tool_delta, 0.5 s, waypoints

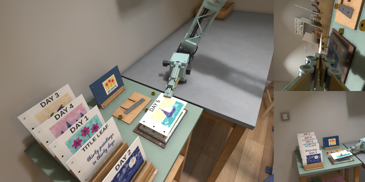R 102 507 546, -39 8 -92, 5 100 7, 1. Base. Camera 574, -5 66 75, 100 7 0

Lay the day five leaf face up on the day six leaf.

R501519503493500501499 B500500500
